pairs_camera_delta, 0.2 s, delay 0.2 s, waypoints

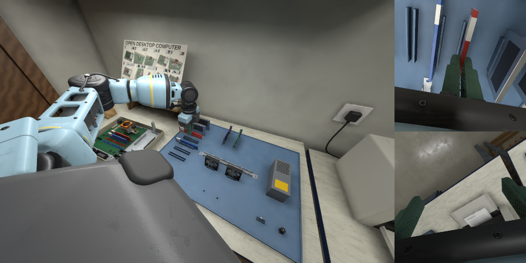R 402 233 -101, 0 75 66, -66 -50 56, 110. L -35 0 660, 1 75 66, 49 -58 65, 4. Base. Head 49 41. Camera 508, 0 -75 -66

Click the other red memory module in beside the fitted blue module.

R: position x=+0 y=+0 z=+0 rotation rx=-0.1 ry=+0.0 rz=+0.1 | L: position x=-48 y=-38 z=-35 rotation rx=+0.0 ry=-0.3 rz=+0.3 grip=-4 | base forward=+0 left=+0 turn_left=+0.0 | head pan=-0.1 tilt=+0.0
